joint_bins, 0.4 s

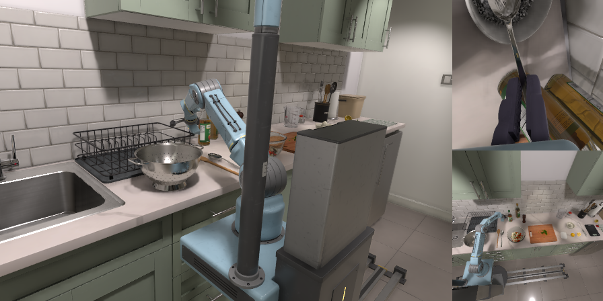R joints 10 54 -19 61 -7 38 78, 771 -278 986, 45 -38 -81, 83 -16 53, 7. Torso joints 514. Base. Camera -441 653 1351, 68 -67 -29, -69 -72 5

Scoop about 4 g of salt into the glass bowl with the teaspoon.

130 133 123 114 135 176 147 1 128 128 128 128
